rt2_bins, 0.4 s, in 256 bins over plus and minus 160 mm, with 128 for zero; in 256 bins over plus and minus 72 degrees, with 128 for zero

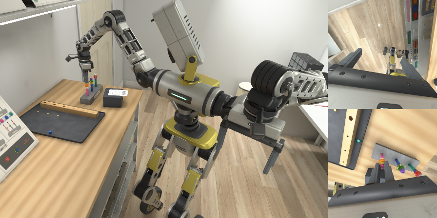R 90 -647 145, -1 -1 -100, -45 -89 1, 13. L 385 348 374, 0 0 -100, 0 -100 0, 110. Base. Camera 859 404 742, -72 -46 -52, -58 81 10

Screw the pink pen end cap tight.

0 128 128 129 128 127 132 190 128 128 128 128 128 128 0 128 128 128
